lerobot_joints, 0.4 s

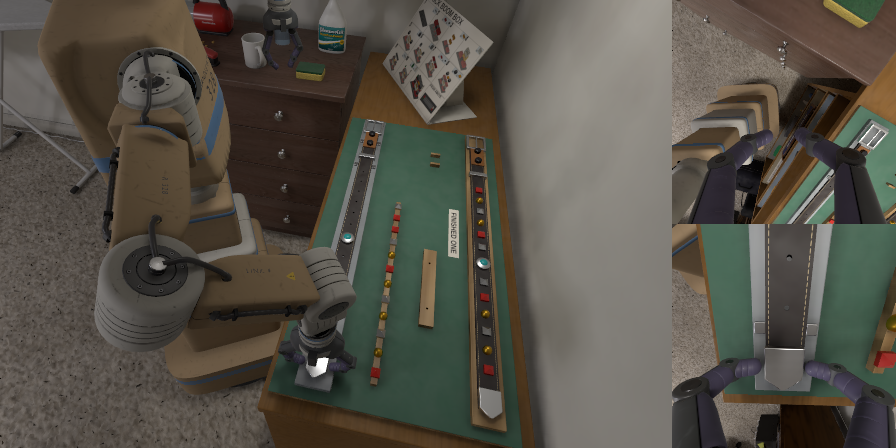R joints 91 100 -115 110 -66 -9 128, 183 -554 25, 1 0 -100, 87 -49 1, 45, tips 0 -31 130, 0 30 130. L joints 128 35 -115 129 -69 22 3, 308 235 213, 0 0 -100, 100 1 0, 25, tips 0 21 146, 0 -20 147. Torso joints 512. Base. Camera 102 -813 757, 23 61 -76, 95 -31 4
{"right_j1.pos": 91.5, "right_j2.pos": 100.1, "right_j3.pos": -115.1, "right_j4.pos": 110.0, "right_j5.pos": -66.3, "right_j6.pos": -8.5, "right_j7.pos": 127.6, "right_grip.pos": 35, "right_thumb_x.pos": 0.0, "right_thumb_y.pos": -31.4, "right_thumb_z.pos": 130.0, "right_index_x.pos": 0.0, "right_index_y.pos": 29.8, "right_index_z.pos": 130.5, "left_j1.pos": 128.1, "left_j2.pos": 34.6, "left_j3.pos": -114.5, "left_j4.pos": 129.3, "left_j5.pos": -69.2, "left_j6.pos": 21.7, "left_j7.pos": 2.6, "left_grip.pos": 20, "left_thumb_x.pos": 0.0, "left_thumb_y.pos": 21.2, "left_thumb_z.pos": 146.3, "left_index_x.pos": 0.0, "left_index_y.pos": -20.5, "left_index_z.pos": 146.7, "t1.pos": 512.4, "forward.pos": 0.0, "left.pos": 0.0, "turn_left.pos": 0.0}

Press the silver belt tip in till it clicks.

{"right_j1.pos": 92.1, "right_j2.pos": 100.7, "right_j3.pos": -112.9, "right_j4.pos": 111.1, "right_j5.pos": -69.1, "right_j6.pos": -8.2, "right_j7.pos": 128.4, "right_grip.pos": 36, "right_thumb_x.pos": 0.0, "right_thumb_y.pos": -31.5, "right_thumb_z.pos": 130.0, "right_index_x.pos": 0.0, "right_index_y.pos": 30.8, "right_index_z.pos": 130.5, "left_j1.pos": 128.1, "left_j2.pos": 34.6, "left_j3.pos": -114.5, "left_j4.pos": 129.4, "left_j5.pos": -69.2, "left_j6.pos": 21.6, "left_j7.pos": 2.6, "left_grip.pos": 20, "left_thumb_x.pos": 0.0, "left_thumb_y.pos": 21.3, "left_thumb_z.pos": 146.3, "left_index_x.pos": 0.0, "left_index_y.pos": -20.4, "left_index_z.pos": 147.0, "t1.pos": 512.4, "forward.pos": 0.0, "left.pos": 0.0, "turn_left.pos": 0.0}
